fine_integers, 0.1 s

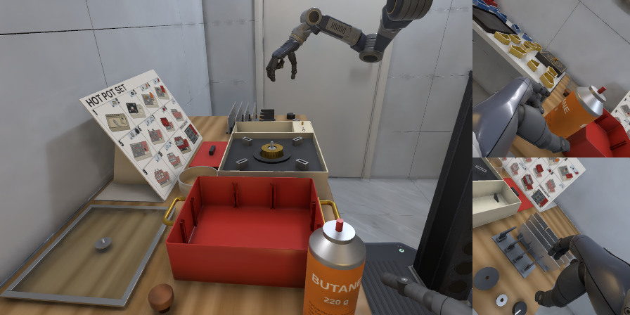R 440 -374 192, 0 0 -100, 97 26 0, 69, tips 15 5 124, 24 88 126, 6 88 125, -10 40 65, -21 39 59. L 440 560 93, 62 -74 -26, -76 -65 0, 60, tips 15 5 124, 15 -98 126, 6 -43 74, -10 -41 66, -21 -39 60. Base. Camera 573 788 399, 6 -90 -43, -100 -4 -5
43956,-37378,19156,19114,24902,-52,6866,1540,481,12430,2360,8846,12554,625,8847,12522,-951,3986,6547,-2099,3898,5934,44001,56004,9267,19552,-9079,14992,6044,1513,459,12440,1481,-9835,12569,631,-4337,7430,-1013,-4056,6577,-2122,-3874,5980,0,0,0

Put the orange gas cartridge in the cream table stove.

43947,-37377,19163,19114,24904,-51,6861,1545,487,12432,2361,8797,12549,627,8850,12520,-954,3989,6563,-2154,3907,5848,45497,54308,8667,19560,-9061,14993,6013,1518,449,12443,1486,-9830,12571,631,-4324,7345,-1019,-4083,6584,-2094,-3865,5987,-11,5,3
